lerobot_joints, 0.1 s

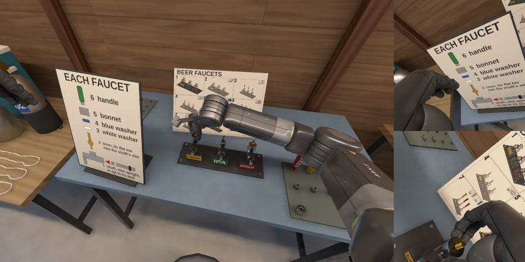R joints 64 31 -70 101 40 -77 56, 521 -84 131, -1 0 -100, 99 16 -1, 22, tips 15 28 124, 24 66 125, 6 63 125, -10 41 57, -22 41 52. L joints 88 61 -36 127 86 -115 57, 341 270 423, 0 0 -100, -100 0 0, 96, tips 15 12 123, 21 -106 124, 4 -106 125, -13 -107 122, -28 -104 102. Torso joints 385. Base. Head -9 45. Camera 71 -13 619, 69 -11 -71, -16 -99 0
{"right_j1.pos": 64.2, "right_j2.pos": 31.5, "right_j3.pos": -70.3, "right_j4.pos": 100.8, "right_j5.pos": 39.7, "right_j6.pos": -77.3, "right_j7.pos": 55.7, "right_grip.pos": 23, "right_thumb_x.pos": 15.0, "right_thumb_y.pos": 27.8, "right_thumb_z.pos": 124.2, "right_index_x.pos": 23.6, "right_index_y.pos": 65.9, "right_index_z.pos": 125.3, "right_middle_x.pos": 5.8, "right_middle_y.pos": 63.3, "right_middle_z.pos": 125.2, "right_ring_x.pos": -9.8, "right_ring_y.pos": 41.4, "right_ring_z.pos": 56.8, "right_little_x.pos": -21.7, "right_little_y.pos": 40.9, "right_little_z.pos": 51.7, "left_j1.pos": 88.0, "left_j2.pos": 61.1, "left_j3.pos": -36.3, "left_j4.pos": 127.4, "left_j5.pos": 86.3, "left_j6.pos": -114.9, "left_j7.pos": 57.1, "left_grip.pos": 100, "left_thumb_x.pos": 15.1, "left_thumb_y.pos": 12.0, "left_thumb_z.pos": 123.1, "left_index_x.pos": 21.1, "left_index_y.pos": -105.7, "left_index_z.pos": 124.2, "left_middle_x.pos": 4.0, "left_middle_y.pos": -106.2, "left_middle_z.pos": 125.3, "left_ring_x.pos": -12.5, "left_ring_y.pos": -106.9, "left_ring_z.pos": 121.5, "left_little_x.pos": -28.1, "left_little_y.pos": -104.4, "left_little_z.pos": 102.2, "t1.pos": 385.5, "forward.pos": 0.0, "left.pos": 0.0, "turn_left.pos": 0.0, "pan.pos": -9.4, "tilt.pos": 45.5}

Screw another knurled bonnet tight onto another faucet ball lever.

{"right_j1.pos": 63.5, "right_j2.pos": 24.3, "right_j3.pos": -69.9, "right_j4.pos": 98.4, "right_j5.pos": 30.4, "right_j6.pos": -94.2, "right_j7.pos": 76.7, "right_grip.pos": 7, "right_thumb_x.pos": 16.2, "right_thumb_y.pos": 37.1, "right_thumb_z.pos": 122.0, "right_index_x.pos": 22.9, "right_index_y.pos": 62.1, "right_index_z.pos": 124.3, "right_middle_x.pos": 5.8, "right_middle_y.pos": 58.9, "right_middle_z.pos": 123.5, "right_ring_x.pos": -9.8, "right_ring_y.pos": 41.9, "right_ring_z.pos": 56.2, "right_little_x.pos": -21.4, "right_little_y.pos": 41.1, "right_little_z.pos": 51.3, "left_j1.pos": 88.0, "left_j2.pos": 61.1, "left_j3.pos": -36.3, "left_j4.pos": 127.4, "left_j5.pos": 86.3, "left_j6.pos": -114.9, "left_j7.pos": 57.1, "left_grip.pos": 100, "left_thumb_x.pos": 15.1, "left_thumb_y.pos": 12.0, "left_thumb_z.pos": 123.1, "left_index_x.pos": 21.1, "left_index_y.pos": -105.7, "left_index_z.pos": 124.2, "left_middle_x.pos": 4.0, "left_middle_y.pos": -106.2, "left_middle_z.pos": 125.3, "left_ring_x.pos": -12.5, "left_ring_y.pos": -106.9, "left_ring_z.pos": 121.5, "left_little_x.pos": -28.1, "left_little_y.pos": -104.4, "left_little_z.pos": 102.2, "t1.pos": 385.4, "forward.pos": 0.0, "left.pos": 0.0, "turn_left.pos": 0.0, "pan.pos": -9.4, "tilt.pos": 45.5}
